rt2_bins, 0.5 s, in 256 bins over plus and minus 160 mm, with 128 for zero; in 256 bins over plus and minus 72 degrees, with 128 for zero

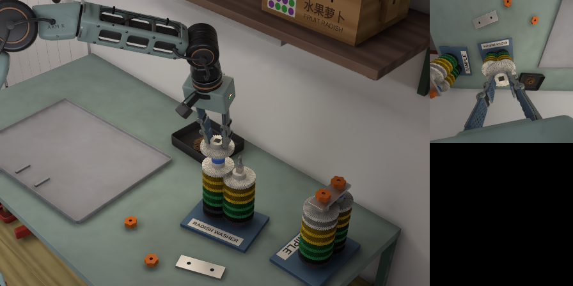R 640 -138 297, 26 10 -96, -36 93 0, 32. Base. Camera -165 -939 1116, 57 57 -59, 71 -70 0

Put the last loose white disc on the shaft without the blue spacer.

0 161 109 115 128 128 120 255 128 128 128
